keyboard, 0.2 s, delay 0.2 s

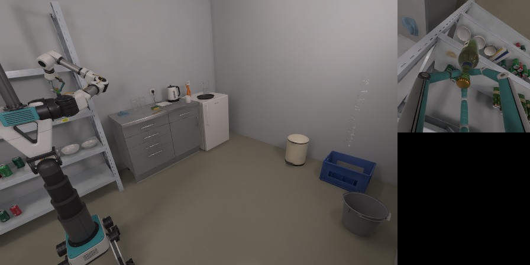R -1184 181 1465, -41 77 49, -77 0 -63, 22, tips 0 -14 199, 16 10 198, -16 11 200. Base. Camera 1518, -4 41 91, 100 10 0

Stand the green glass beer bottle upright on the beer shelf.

> x4 thumb 1 1 -1 index -1 1 0 B 8 33 0.2
